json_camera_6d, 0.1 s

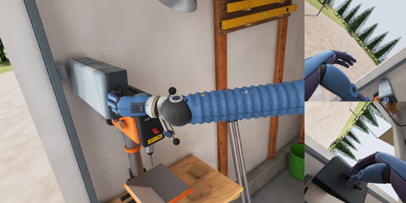R -103 -8 771, -39 -30 87, -92 17 -36, 6, tips 14 28 145, 23 49 141, 7 50 142, -11 51 137. L -157 114 60, 2 -39 92, 97 -21 -11, 116, tips 15 27 139, 23 -111 142, 6 -111 142, -11 -111 137. Camera 1961, -14 -91 -39
{"right": {"position": [-0.103, -0.008, 0.771], "rotation": [0.038, 0.940, 0.339, -0.920, 0.165, -0.355], "gripper": 0.006, "thumb": [0.014, 0.028, 0.145], "index": [0.023, 0.049, 0.141], "middle": [0.007, 0.050, 0.142], "ring": [-0.011, 0.051, 0.137]}, "left": {"position": [-0.157, 0.114, 0.060], "rotation": [-0.234, -0.896, -0.378, 0.972, -0.208, -0.110], "gripper": 0.116, "thumb": [0.015, 0.027, 0.139], "index": [0.023, -0.111, 0.142], "middle": [0.006, -0.111, 0.142], "ring": [-0.011, -0.111, 0.137]}}

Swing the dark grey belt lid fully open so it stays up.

{"right": {"position": [-0.109, -0.005, 0.769], "rotation": [0.105, 0.922, 0.373, -0.915, 0.237, -0.327], "gripper": 0.000, "thumb": [0.019, 0.066, 0.139], "index": [0.020, 0.035, 0.134], "middle": [0.005, 0.042, 0.137], "ring": [-0.010, 0.047, 0.136]}, "left": {"position": [-0.156, 0.113, 0.061], "rotation": [-0.233, -0.896, -0.378, 0.972, -0.207, -0.110], "gripper": 0.116, "thumb": [0.015, 0.027, 0.139], "index": [0.023, -0.111, 0.142], "middle": [0.006, -0.111, 0.142], "ring": [-0.011, -0.111, 0.137]}}
